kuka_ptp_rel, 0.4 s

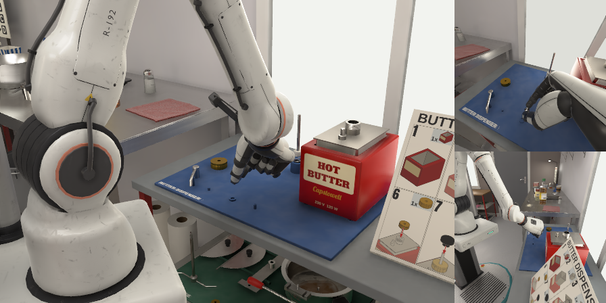R joints -17 17 136 92 41 -110, 433 307 79, -27 42 -86, 83 56 1, 0, tips 22 51 177, 23 83 178, 9 63 91, -14 59 81, -31 59 73. Torso joints 508. Base. Camera 69 -598 552, 32 86 -39, 94 -35 -3

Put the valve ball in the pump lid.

PTP_REL {A1 -0.50, A2 -13.95, A3 1.89, A4 -1.55, A5 -11.57, A6 24.08}
GRIP(0.0)
SET_thumb({thumb_x 0.9, thumb_y 3.6, thumb_z -0.9})
SET_index({index_x 0.0, index_y -2.9, index_z -0.9})
SET_middle({middle_x 0.1, middle_y 0.6, middle_z -1.0})
SET_ring({ring_x 0.3, ring_y 1.2, ring_z -1.4})
